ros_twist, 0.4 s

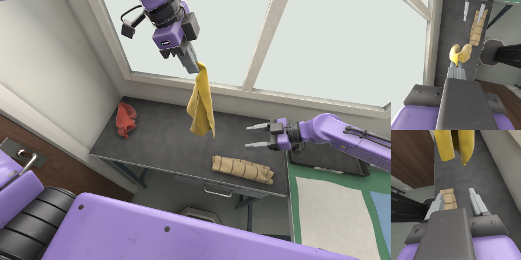R 436 -120 967, 1 81 -58, 100 -1 0, 61. L 457 93 1219, 16 -34 -93, -99 0 -17, 2. Base. Head 12 58. Camera 118 14 1478, 52 11 -85, 21 -98 0

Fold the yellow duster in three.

right_twist: {linear: {x: 0.000, y: 0.000, z: 0.000}, angular: {x: 0.00, y: 0.00, z: 0.00}}
right_gripper: {position: 0.061}
left_twist: {linear: {x: 0.000, y: 0.000, z: 0.000}, angular: {x: 0.00, y: 0.00, z: 0.00}}
left_gripper: {position: 0.000}
cmd_vel: {linear: {x: 0.000, y: 0.000}, angular: {z: 0.000}}
head: {pan: 0.00, tilt: 0.00}
